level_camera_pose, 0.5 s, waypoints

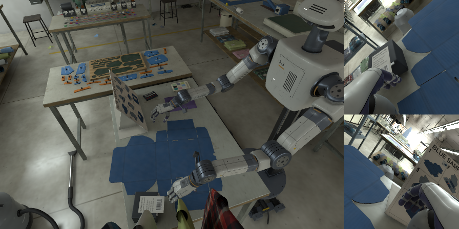R -117 930 874, -36 93 -10, -90 -38 -24, 57, tips 15 11 124, 21 82 125, 4 84 125, -12 84 122, -28 86 109. L 16 938 409, 7 100 1, 99 -7 13, 96, tips 15 12 123, 21 -106 124, 4 -106 125, -13 -107 122, -28 -104 102. Base. Camera 1799, -3 71 70, 100 4 0
R471733469464593490410462476057t500500500i500500500m500500500r500500500l500500500 L504735352507600501599493513096t500500500i500500500m500500500r500500500l500500500 B500500500

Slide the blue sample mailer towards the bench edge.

R470746468464593490410462476057m500501500 L503748352507600501599493513096
